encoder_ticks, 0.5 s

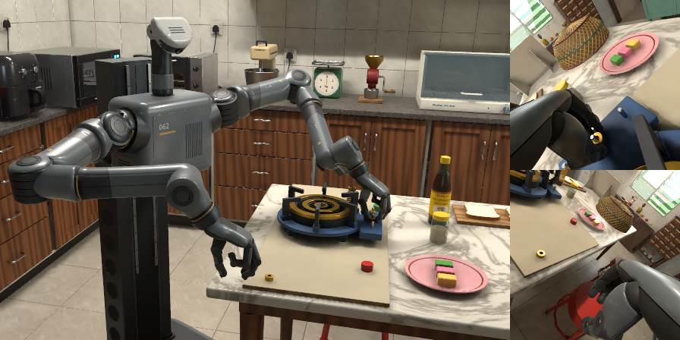R joints 32 78 -31 116 85 -56 -4, 564 -250 123, 0 0 -100, 71 70 0, 30, tips 17 23 123, 26 70 125, 6 70 124, -13 40 66. L joints 82 93 -109 117 44 -42 86, 577 371 69, 0 -1 -100, -95 -30 0, 16, tips 16 -27 124, 25 -60 125, 6 -60 125, -13 -42 57. Torso joints 559. Base. Camera 1270 -1042 681, -61 74 -29, 77 64 2
2412,2933,1694,3370,3012,1406,2003,30,17,23,123,26,70,125,6,70,124,-13,40,66,2976,3110,811,3382,2545,1565,3029,16,16,-27,124,25,-60,125,6,-60,125,-13,-42,57,559,0,0,2048

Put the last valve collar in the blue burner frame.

2411,2933,1695,3370,3012,1406,2003,31,16,23,123,26,70,125,6,70,124,-13,40,67,3013,3141,834,3415,2609,1526,2977,47,17,-14,124,26,-79,125,6,-79,125,-13,-40,65,560,0,0,2048
